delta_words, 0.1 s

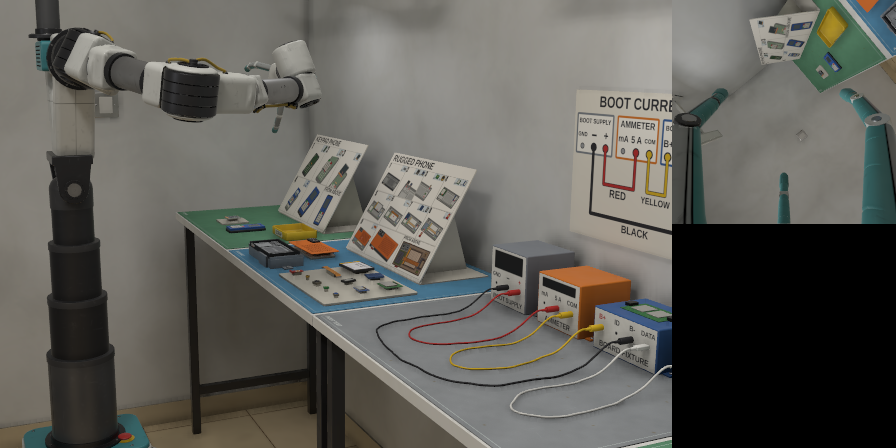R -144 78 2149, -18 27 95, -90 35 -27, 175, tips 0 -96 200, 83 48 200, -83 48 200. Base. Camera 518, 0 19 98, 100 0 0

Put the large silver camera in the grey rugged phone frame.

R left 33 down 22 near 4 tipnear 7 ccw 10 tipright 14t500500500i500500500m500500500 B500500500
